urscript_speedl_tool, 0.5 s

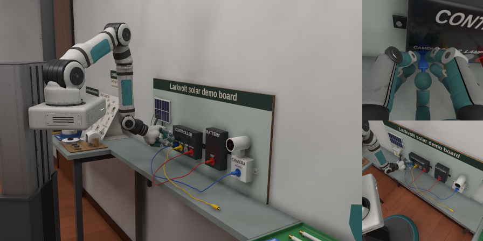R -51 454 1718, 80 50 33, -1 56 -83, 25, tips 0 -20 146, 19 -6 147, 12 16 147, 13 -17 93, -20 -7 146. Base. Camera 567, 0 19 98, 100 -1 0

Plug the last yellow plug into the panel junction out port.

speedl(in_tool([0.100, 0.041, -0.080, -0.12, 0.08, 0.13]), a=5)
rq_move(215)
set_thumb([0.000, 0.000, 0.000])
set_index([0.000, 0.000, 0.000])
set_middle([0.000, 0.000, 0.000])
set_ring([0.000, 0.000, 0.000])
set_little([0.000, 0.000, 0.000])
set_base([0.000, 0.000, 0.000])
